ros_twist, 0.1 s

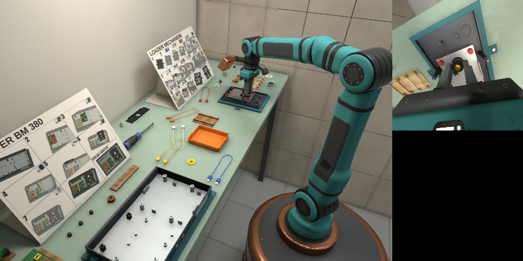R 579 -85 904, 0 0 -100, -28 96 0, 27. Base. Camera -303 898 1613, 64 -49 -59, -60 -80 0

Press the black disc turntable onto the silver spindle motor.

twist: {linear: {x: 0.000, y: 0.000, z: 0.000}, angular: {x: 0.00, y: 0.00, z: 0.00}}
gripper: {position: 0.016}
cmd_vel: {linear: {x: 0.000, y: 0.000}, angular: {z: 0.00}}
